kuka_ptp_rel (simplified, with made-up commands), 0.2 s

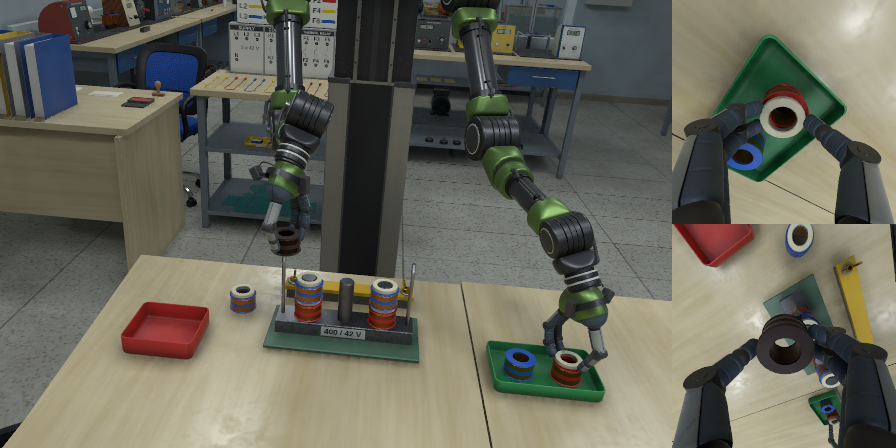R joints -14 21 96 -24 -85 -146, 625 -126 987, 0 0 -100, -91 41 0, 51, tips 0 -34 145, 12 34 147, -12 34 147. L joints 17 31 52 -15 -45 -155, 674 429 814, 0 0 -100, 82 57 0, 42, tips 0 30 145, 12 -30 146, -12 -30 146. Torso joints 681. Base. Camera 1636 35 1491, -91 -6 -42, -9 99 5

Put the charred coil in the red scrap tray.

R: PTP_REL {A1 5.04, A2 -0.20, A3 -1.94, A4 1.57, A5 2.85, A6 -1.44}
R: GRIP(36.2)
L: GRIP(27.3)
